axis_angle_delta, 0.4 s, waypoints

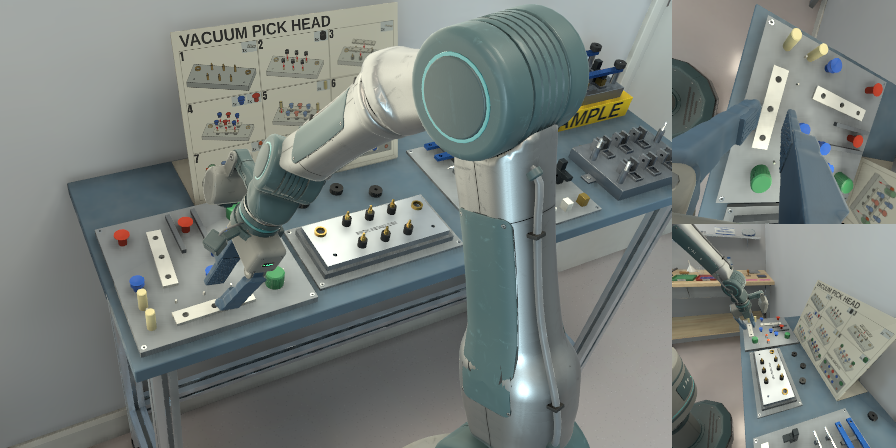R 503 125 45, 23 30 -92, 97 -4 23, 30. Camera -151 403 824, 60 -44 -67, -51 -86 11

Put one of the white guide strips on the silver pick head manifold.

position: -0.2 0.0 -3.1; rotation: 0.47 -0.83 0.29 0.7
